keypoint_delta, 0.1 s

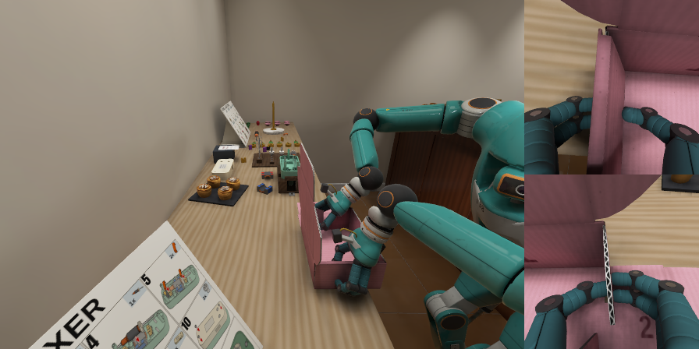R 144 466 642, -73 68 -2, -2 1 100, 0, tips 0 -9 129, 12 6 130, -12 7 129. L 168 464 416, -41 91 1, 0 -1 100, 23, tips 0 21 129, 12 -19 130, -12 -20 130. Base. Camera 479, -1 40 92, 100 3 0

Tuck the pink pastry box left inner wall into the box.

R500504501499500502499500502t500512492i500487490m500491495 L499501501501501481501500516t500488494i500509496m500509496 B500500500
